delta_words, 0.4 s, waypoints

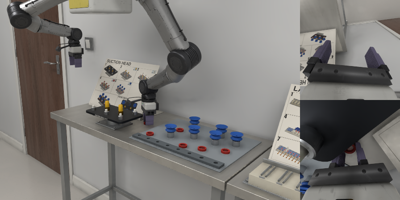R -3 479 1373, 0 100 0, -24 0 97, 31. L -437 257 1745, 0 100 0, -50 0 86, 94. Base. Camera 489, 0 26 97, 100 -1 0

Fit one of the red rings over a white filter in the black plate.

R up 12 tipaway 0 close 3 L right 0 B500500499
